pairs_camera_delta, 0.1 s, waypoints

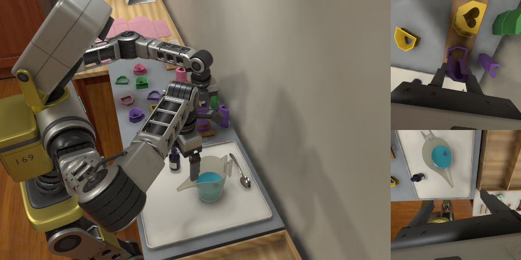R -30 77 903, -1 72 70, 46 62 -63, 110. L 18 -73 1279, -1 72 70, 96 -19 21, 41. Base. Camera 1806, 1 -72 -70

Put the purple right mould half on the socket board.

R: position x=+0 y=+0 z=+0 | L: position x=-1 y=+4 z=+3 rotation rx=+0.0 ry=-0.1 rz=-0.5 grip=-10 | base forward=+0 left=+0 turn_left=+0.0
